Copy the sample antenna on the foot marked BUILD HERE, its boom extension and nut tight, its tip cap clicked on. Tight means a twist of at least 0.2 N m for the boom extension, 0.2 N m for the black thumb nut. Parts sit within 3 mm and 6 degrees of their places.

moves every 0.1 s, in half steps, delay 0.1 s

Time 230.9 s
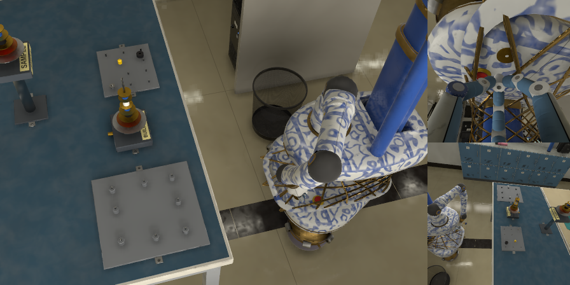C555 R607923495544587523498475597013t500486646i513507646m487508646e593797443

R505524498500506500500
R506526502
R504520502
R500512500
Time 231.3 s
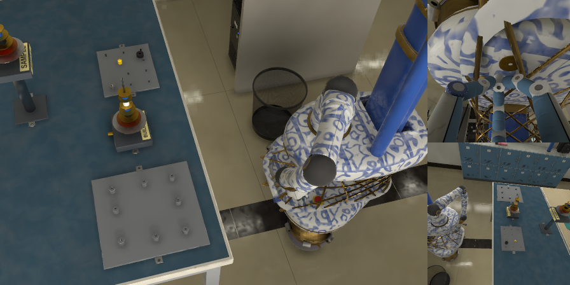C555 R608929495545586521502475597013t500486646i513507646m487508646e590803444

hold
hold
hold
R496500500
R492502503
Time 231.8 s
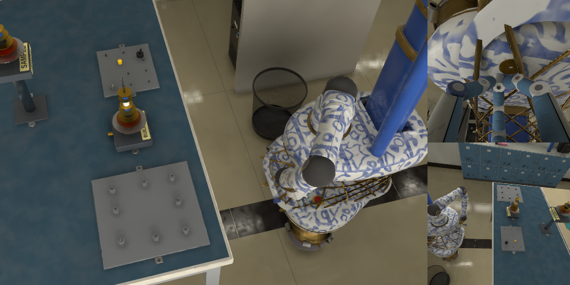C555 R608930495545587521502475597013t500486646i513507646m487508646e590804444

R488502503
R483500504
R483498504
R485498504
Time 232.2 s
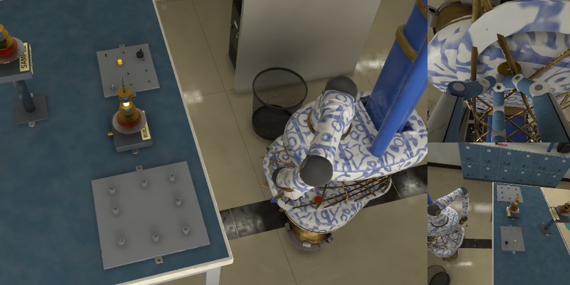C555 R605930496545587521502475597013t500486646i513507646m487508646e588805444

R484500502
R483500504
R485500504
R486500503
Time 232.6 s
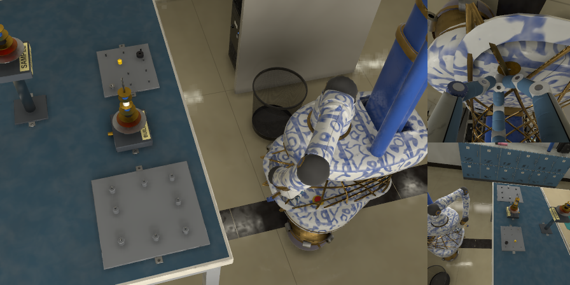C555 R602930496545587521502475597013t500486646i513507646m487508646e586805445

hold
hold
hold
R501500494i494496497m507495496e511498494
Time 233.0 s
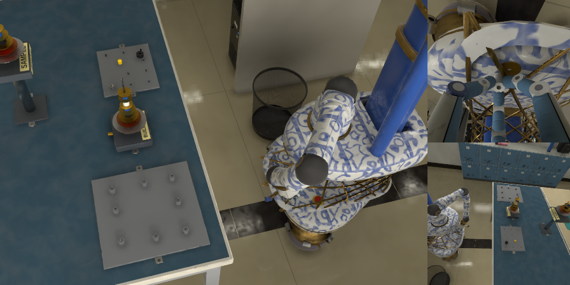C555 R600930497545587521502475597013t500486646i513507646m487508646e585805445

R501500487
R498500488
R494500493
R494500499
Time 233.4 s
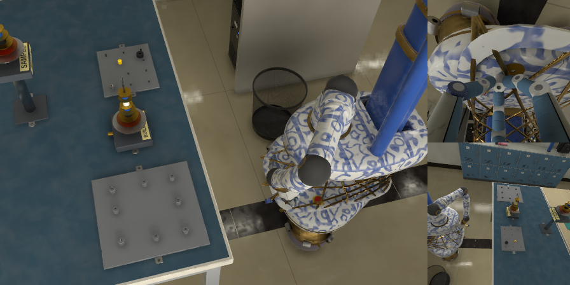C555 R600930495545587521502475597013t500486646i513507646m487507646e587805445

R494498504
R497486503
R500474500
R503466499
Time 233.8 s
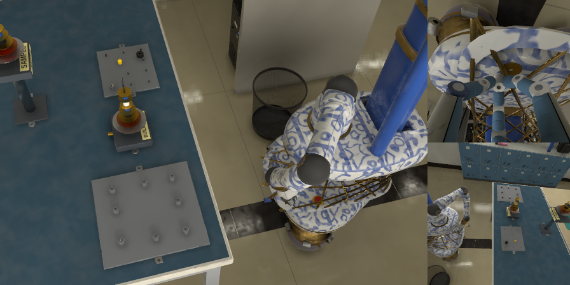C555 R599928495545587521502475597013t500486646i513507646m487507646e587804445

R503466503500504500500
R500480515500512500500
R498494525500520500500e469502513
R500498537501524503500e462516518
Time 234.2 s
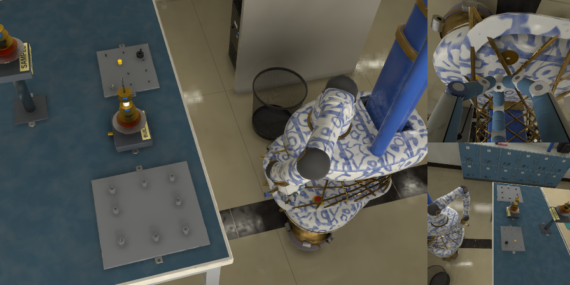C555 R599923497546587518508476597013t500486646i513507646m487507646e585798446

R499500539501526503500
R497500532500522500500
R500500522500516500500
R500500511
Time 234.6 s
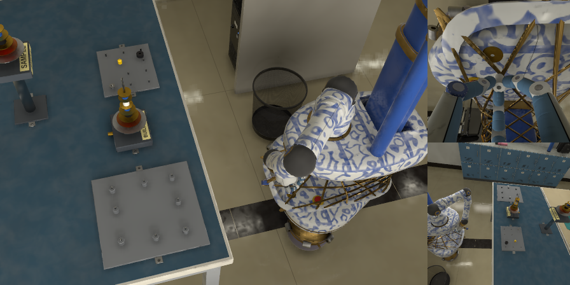C555 R599923504548587510525476594013t500486646i513507646m487507646e576801450

hold
hold
R500500500497496501500
R500500500496490500500
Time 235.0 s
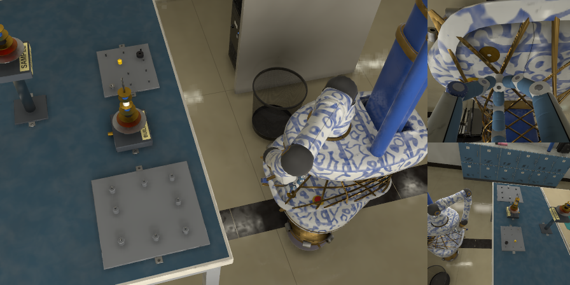C555 R599923504548587509526476593013t500486646i513507646m487507646e574802451

R499500497491482501500
R499502497489476500500
R498502499487472499500
R498504499485470500500
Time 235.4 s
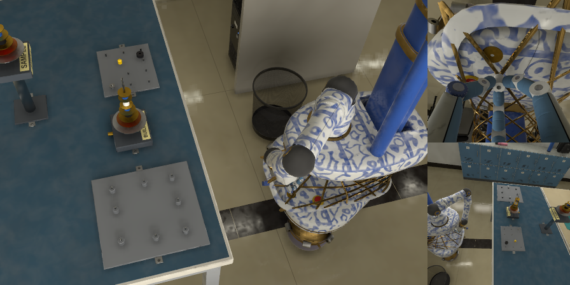C555 R599923504546588510512482598013t500486646i513507646m487507646e575802451

R499504497485470500500e515504489
R499502497487470501500
R499502497487472501500
R498504499487472499500
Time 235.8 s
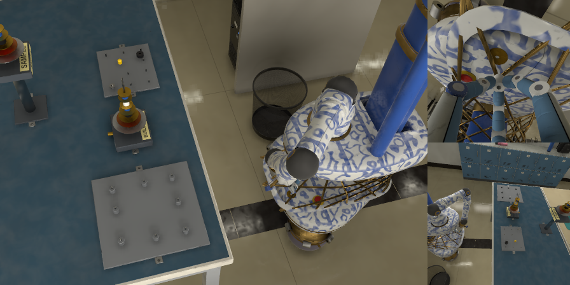C555 R599924504544589511492492599013t500486646i513507646m487507646e578803449

R500504500489476500500
R500506500491482501500
R504512500494490499500
R506518501
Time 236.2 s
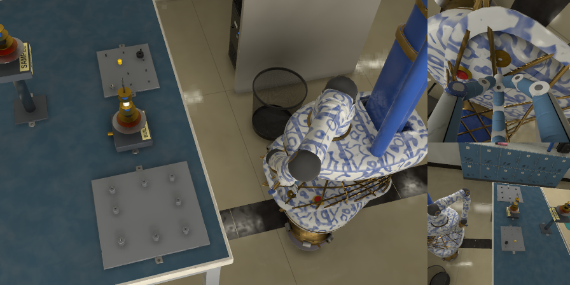C555 R598925503542590510474501597013t500486646i513507646m487507646e580804448

R508518501
R507516503
R504512502
R500508500
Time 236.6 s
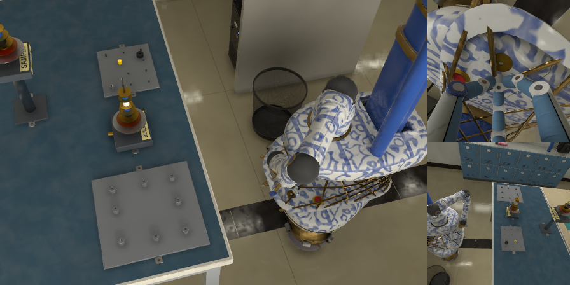C555 R600929504543590510473502596013t500486646i513507646m487507646e580808448

R500504500
hold
hold
R496500494e506498496
